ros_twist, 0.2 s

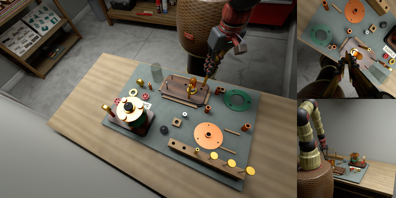R 362 245 181, 11 -7 -99, 86 -50 14, 9. Base. Camera 753 421 668, -22 -47 -85, -72 67 -19

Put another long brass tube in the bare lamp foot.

twist: {linear: {x: -0.001, y: -0.003, z: -0.010}, angular: {x: 0.00, y: -0.01, z: 0.04}}
gripper: {position: 0.000}
cmd_vel: {linear: {x: 0.000, y: 0.000}, angular: {z: 0.00}}
